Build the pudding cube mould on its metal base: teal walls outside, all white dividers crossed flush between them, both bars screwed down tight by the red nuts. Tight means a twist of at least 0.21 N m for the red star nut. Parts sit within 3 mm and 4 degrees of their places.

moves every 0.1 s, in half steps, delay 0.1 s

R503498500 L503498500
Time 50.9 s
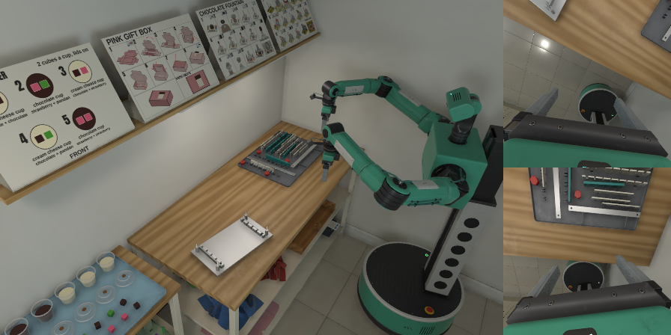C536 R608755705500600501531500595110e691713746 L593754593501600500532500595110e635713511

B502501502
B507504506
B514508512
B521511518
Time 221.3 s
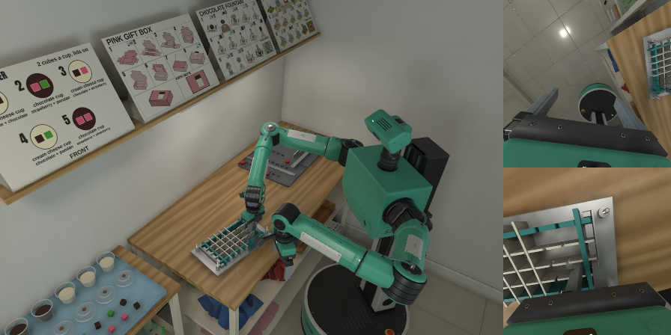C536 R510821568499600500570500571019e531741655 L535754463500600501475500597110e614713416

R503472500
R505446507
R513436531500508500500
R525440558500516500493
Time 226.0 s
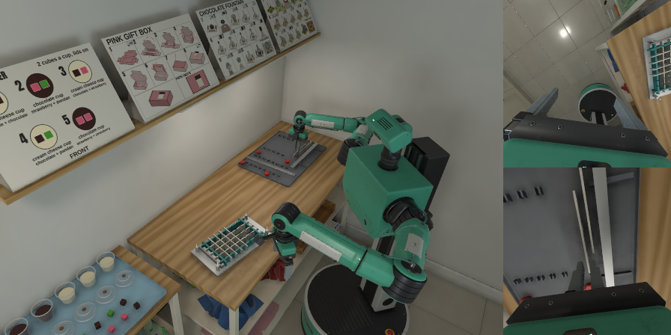C536 R577816738500600501583501445012e666761711 L535754463500600500475500597110e614713416

hold
hold
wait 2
R502518497e497506500
R502538497e498512499
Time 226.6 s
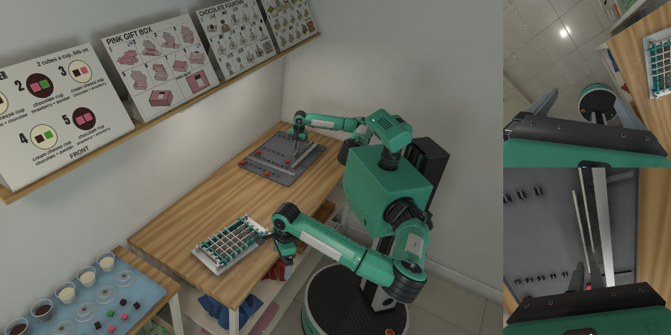C536 R577816738500600501583501444012e666761711 L535754463500600500475500597110e614713416

R503542500e496514499
R503530500e498508499
R503516500e497504500
hold
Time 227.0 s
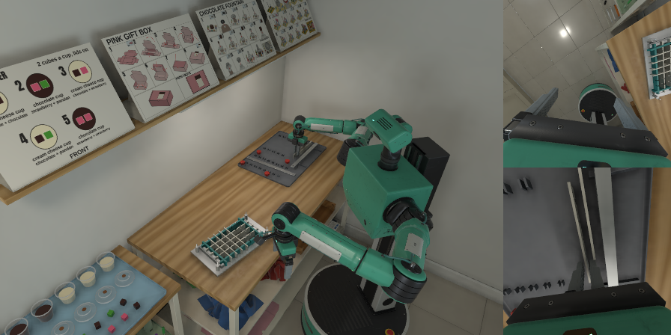C536 R577824738500600501583500444012e666763711 L535754463500600500475500597110e614713416

hold
R502496497500500500488
hold
hold
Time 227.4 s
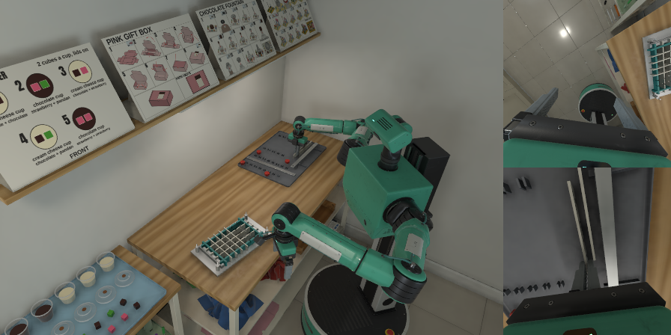C536 R577824738500600501583500444003e666764711 L535754463500600500475500597110e614713416

hold
R501494498
R500470500
R500442497500498500500e500486503
R493424477500494500500e498490503
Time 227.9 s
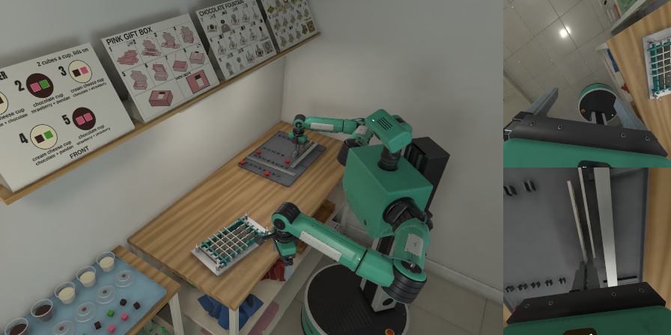C536 R577820738500600501583501444003e666763711 L535754463500600500475500597110e614713416

R485420455500490500500e489486507
R475440429500484500500e485488509
R467464410498480499500e474490513
R462480400498480499500e468494515
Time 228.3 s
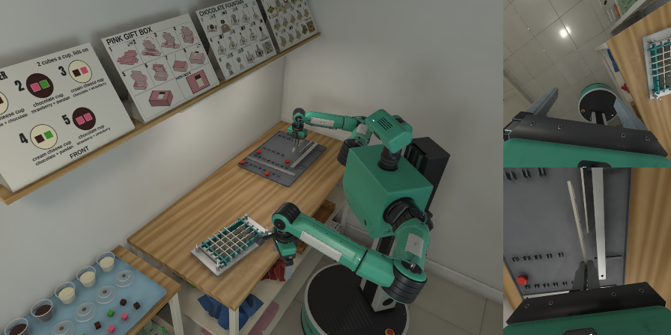C536 R572806726500600501588501453003e665760712 L535754463500600500475500597110e614713416

R461488395498478499500e463494517
R463494396500478500500e458494518
R461498398499478502500e449494519
R463498399497480500500e441494519
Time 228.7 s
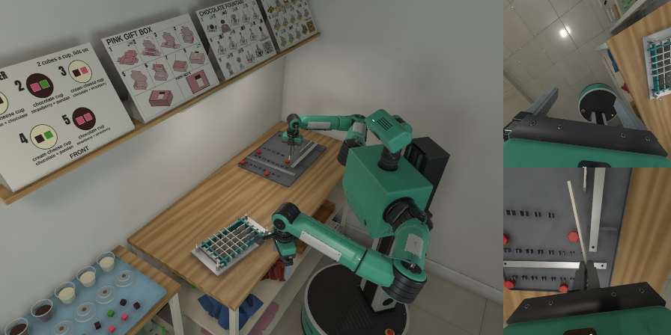C536 R563804704500600502595500468003e657758716 L535754463500600500475500597110e614713416

R463498399498480499500e430492521
R463498396500478500500e418488519
R461498398499478502500e412480517
R463498399497478500500e405478514
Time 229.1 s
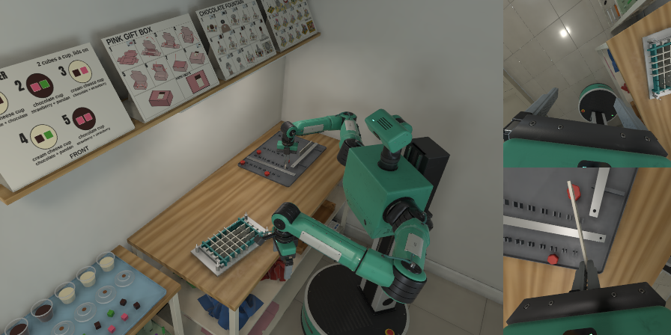C536 R555804681500600502599500483003e641756720 L535754463500600500475500597110e614713416

R464498397498478499500e391478508
R461498398500478500500e385476503
R462498400499480502500
R463496399499480502500
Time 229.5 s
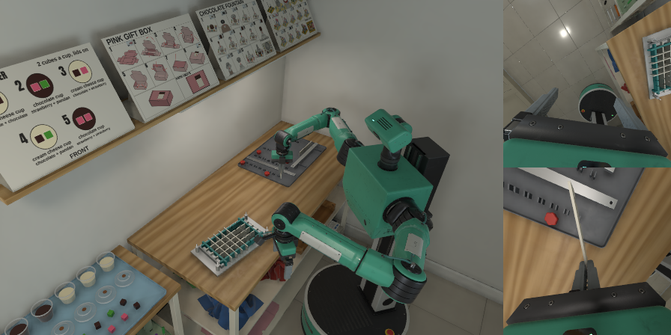C536 R546804659500600501600500500003e618751721 L535754463500600500475500597110e614713416

R463498399500478500500
R461498398500478500500
R460498399499480502500
R462498400499480502500
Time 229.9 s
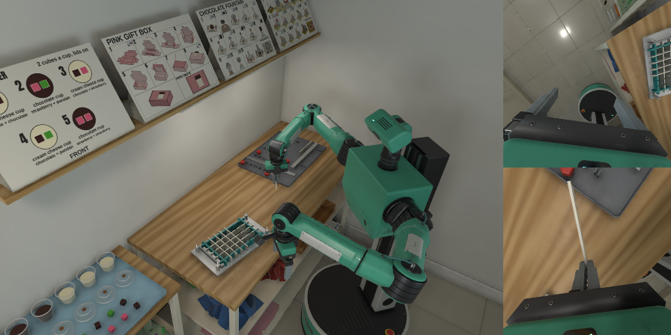C536 R537804636500600502599500517003e590743715 L535754463500600500475500597110e614713416

R462496400499478502500
R462496400499478502500e394474431
R462498400499480502500e400474423
R462498400500480500500e405482417
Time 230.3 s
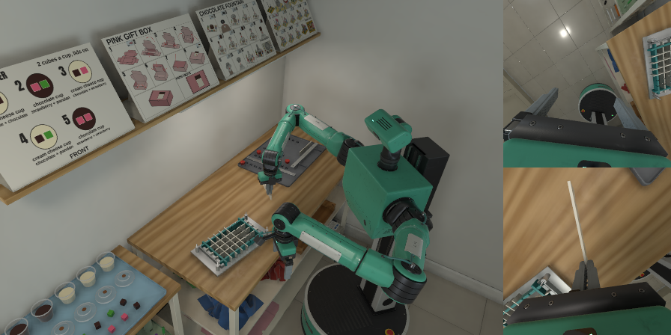C536 R528804614499600501595500532003e565738701 L535754463500600500475500597110e614713416

R462498400500478500500e413484413
R462498400499478502500e423488411
R462498400499478502500e430494406
R460498399499478502500e436494403
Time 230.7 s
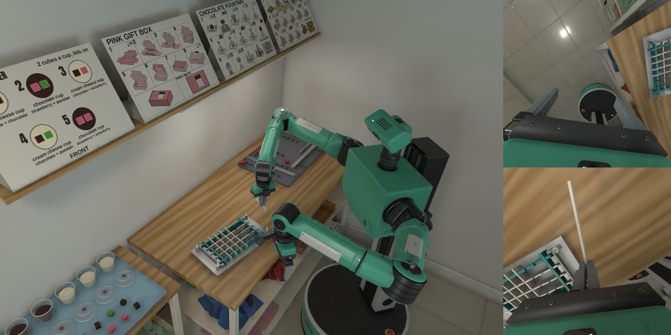C536 R520804591500600501588500548003e546734682 L535754463500600500475500597110e614713416

R459498401499480502500e443498401
R462500400499480502500e450502402
R464504405499480502500e460504406
R465512413499480502500e465512409
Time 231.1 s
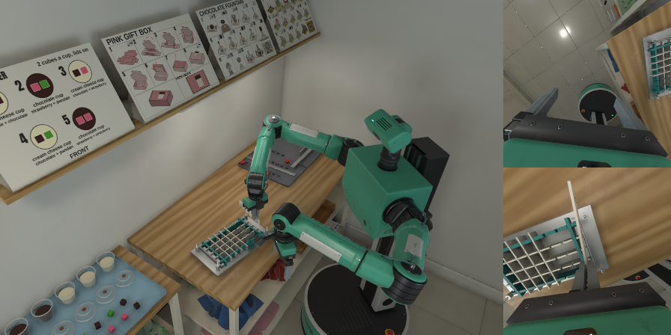C536 R511805568500600501579500561003e534733660 L535754463500600500475500597110e614713416

R469518424499482502500e474516420
R476522443499488502500e481518437
R486526463499492502500e488518454
R491518483499494502500
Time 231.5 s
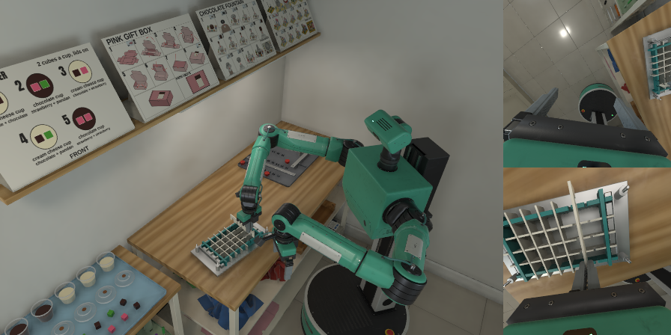C536 R505809553500600501572500570003e528736643 L535754462500600501475500597110e614713416

R497512495
hold
R502500501
hold
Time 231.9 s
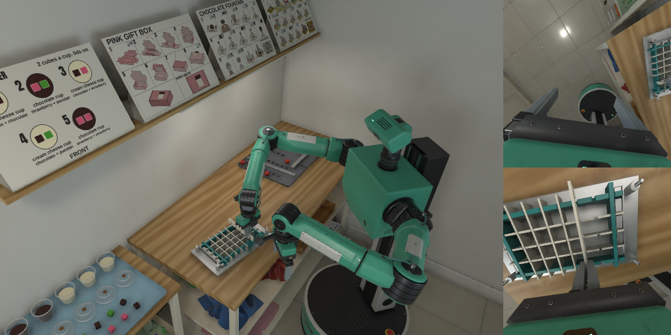C536 R504812551499600500570500571003e527737640 L535754463500600501475500597110e615713416

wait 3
R502498504
R501498506
R502498504
hold
hold
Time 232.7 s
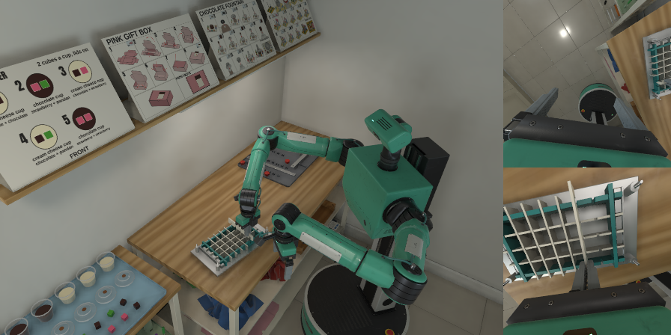C536 R504812551499600500570500571003e527737640 L535754463500600501475500597110e615713416

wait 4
R502506501
R502514501
R502518501
R502518501
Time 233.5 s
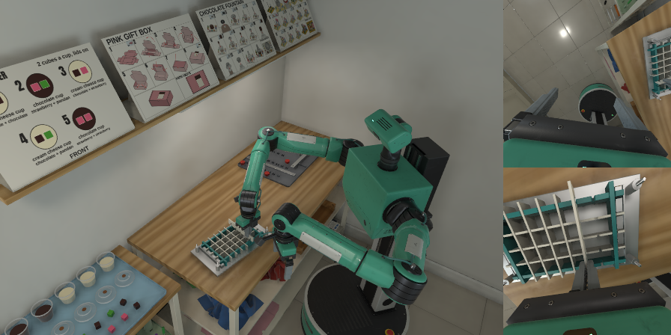C536 R505814551499600500570500571003e527738640 L535754463500600501475500597110e615713416

R500518503
R502518501
R502516501
R502514501
